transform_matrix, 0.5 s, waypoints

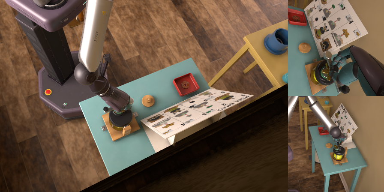R 525 -170 999, 0 1 -100, 98 21 0, 15, tips 17 31 124, 24 60 125, 5 63 124, -10 43 56, -22 42 51. Base. Camera 686 -431 1891, -10 36 -93, 83 55 12
matrix: -0.208 0.978 -0.003 0.525 0.978 0.208 0.008 -0.170 0.008 -0.001 -1.000 0.999; gripper: 0.015; thumb: 0.017 0.031 0.124; index: 0.024 0.060 0.125; middle: 0.005 0.063 0.124; ring: -0.010 0.043 0.056; little: -0.022 0.042 0.051
base: 0.000 0.000 0.000

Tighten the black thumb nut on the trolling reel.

matrix: 0.835 0.550 0.002 0.527 0.550 -0.835 -0.006 -0.172 -0.001 0.006 -1.000 1.000; gripper: 0.000; thumb: 0.018 0.065 0.108; index: 0.021 0.045 0.119; middle: 0.005 0.049 0.117; little: -0.022 0.042 0.050
